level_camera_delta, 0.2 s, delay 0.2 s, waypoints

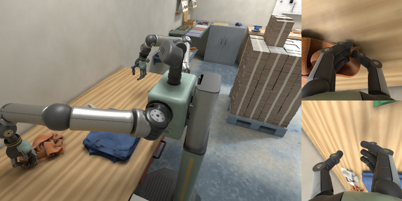R -88 594 1238, -28 95 12, 79 30 -54, 45, tips 0 -32 145, 23 30 147, 0 31 147, -23 31 147. L -582 754 542, 3 100 3, -68 4 -73, 4, tips 0 9 143, 23 -7 145, 0 -13 146, -23 -10 145. Base. Camera 1635, 2 55 83, 100 -3 0

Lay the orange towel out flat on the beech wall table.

R500500500500500500499t500500501i500500500m500500500r500500500 L500440500500500500496t500493497i500503500m500507499r500503499 B500500500
